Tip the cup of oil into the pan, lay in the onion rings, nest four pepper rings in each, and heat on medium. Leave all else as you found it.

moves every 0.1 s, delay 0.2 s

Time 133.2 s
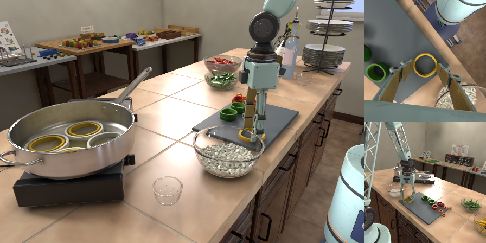C525 R560611468500600500509500400086e619426446

R499481500
R497465499
R493455497
R485451492
R473454488
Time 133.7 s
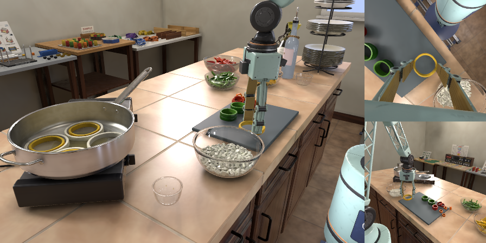C525 R560600467499600500509500400085e627424443

R462464483
R454473480
R448481478
R448484477
R448486477
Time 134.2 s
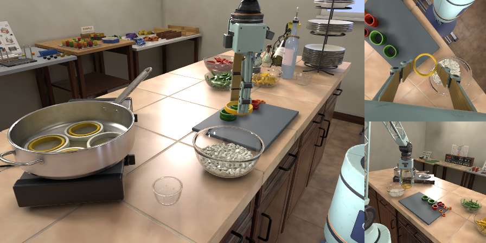C525 R540580459501600502509501400085e630423437

R448486477
R447487477
R446488476
R446488476
R446488476
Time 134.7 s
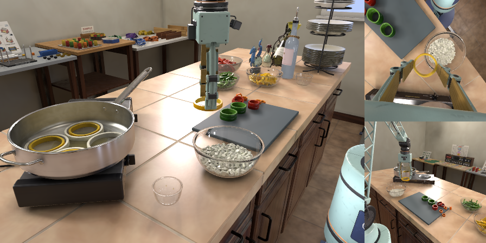C525 R516573448501600501509501400085e617426435

R447488477
R447488477
R446489476
R446489476
R446491476
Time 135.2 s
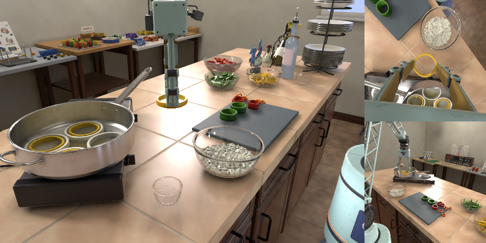C525 R490566436502600501509501400085e598433432

R446491476
R445494476
R447499477
R454515480
R464533484
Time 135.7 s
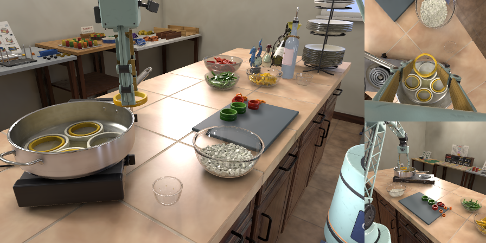C525 R460561423502600501509501400085e573447426

R477547490
R489550495
R497541498
R499529500
R500514500
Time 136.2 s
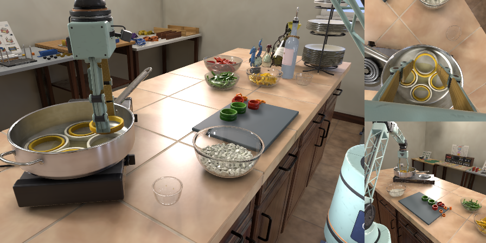C525 R449581418501600500509500400085e560457424

hold
hold
hold
R500507500
R500512500
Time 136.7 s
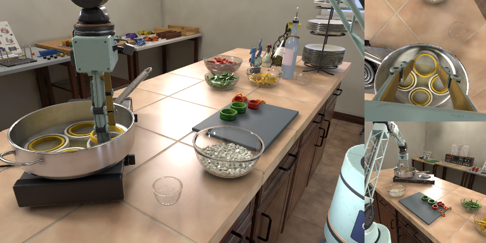C525 R449584418500600500509500400085e559457424

R500515500
R500511500
R500507500
hold
hold
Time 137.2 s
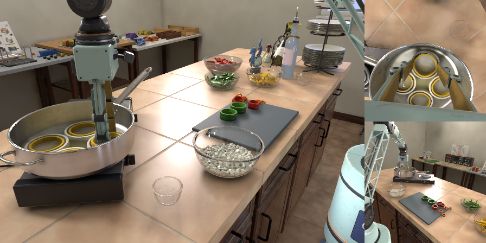C525 R449590418500600500509500400085e558459423

hold
hold
hold
R500501500500500500515
hold
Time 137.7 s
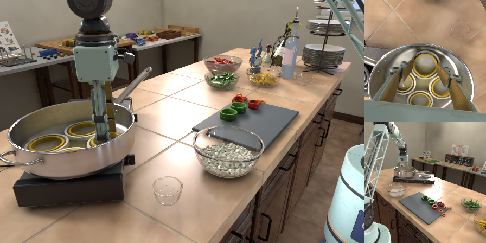C525 R449590418500600500509500400085e558459423

hold
hold
R500499500
R500493500
R500485500
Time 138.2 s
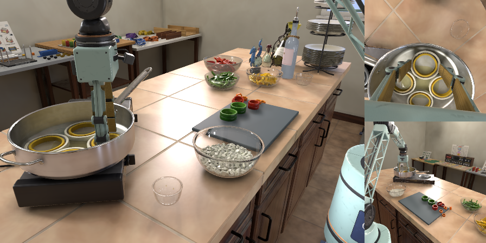C525 R449590418500600500509500400100e558459423

R502471502
R505459504
R510451510
R517451516
R525461524
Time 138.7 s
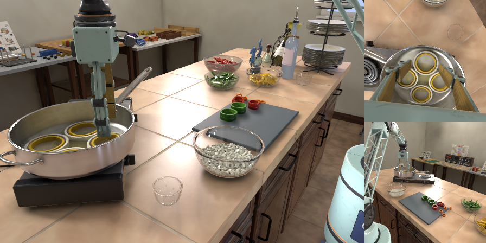C525 R451574420499600500509500400101e564453425

R533471530
R538484535
R541495537
R541506538
R541512538
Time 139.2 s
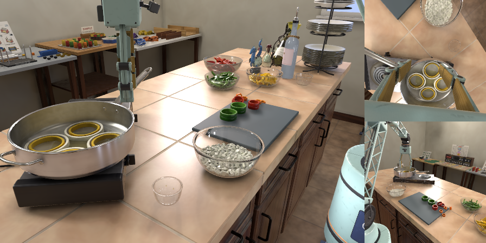C525 R468561435498600499509499400100e582441432

R541515538
R541515537
R540516537
R541516537
R541516538
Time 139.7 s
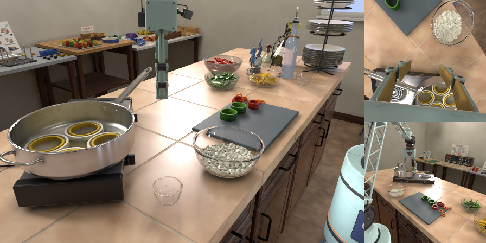C525 R486567453499600499509499400100e593435438

R540516537
R540516537
R540516536
R541516537
R540516537
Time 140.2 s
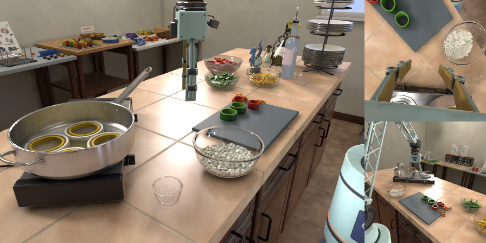C525 R507576472499600499509499400100e605431445

R540516537
R539516537
R540517537
R540518536
R538520535
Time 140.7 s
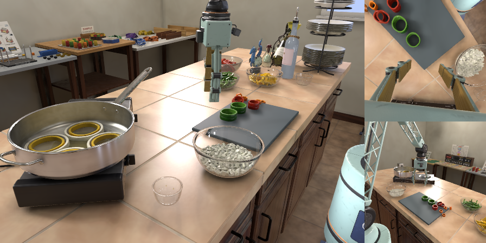C525 R530585492499600498509498400100e615428453

R535521533
R527520525
R518518516
R507511508
R503505503
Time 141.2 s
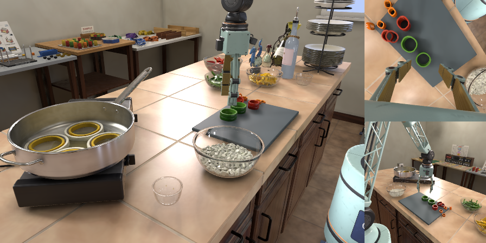C525 R545595507499600498509498400100e617429460

hold
hold
R499506501500500500482
R499513501500500500500
R499520501
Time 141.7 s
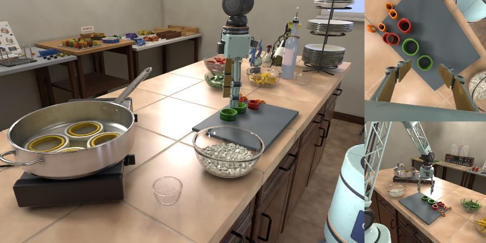C525 R546597507500600500509500400100e616429461

R499520500
R499517501
R500513500
R500507500
hold
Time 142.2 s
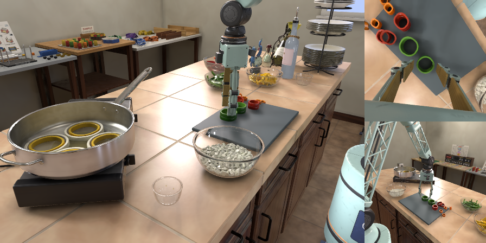C525 R546605508500600499509499400083e611432465

hold
hold
hold
R500500500500500500479
hold
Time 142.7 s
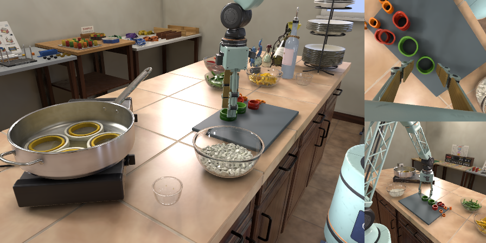C525 R546607508500600500509500400082e610433465

hold
hold
hold
hold
R499496499
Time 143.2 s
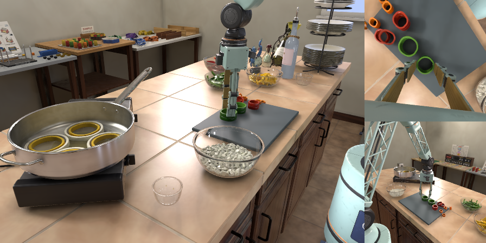C525 R546607508500600500509500400065e610433465

R497488498
R491477493
R481469486
R471466480
R464466476
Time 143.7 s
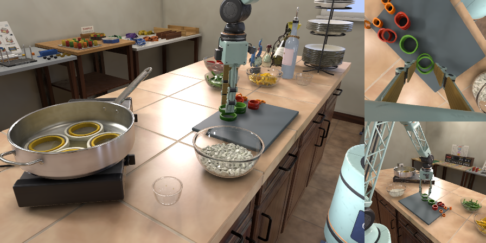C525 R542598505499600500509500400065e613430461

R460468473
R458470472
R457474471
R456476471
R455479470
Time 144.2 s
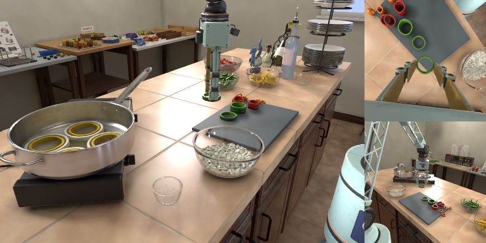C525 R524583493501600501509501400065e612430453

R454481469
R453483469
R453485469499500501500
R452487468
R452489467
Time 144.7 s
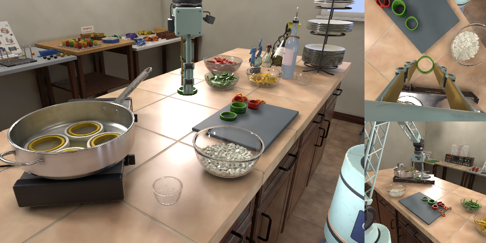C525 R499572476501600501509501400065e599433447

R451491467
R452493468
R451495468
R451496467
R451497467
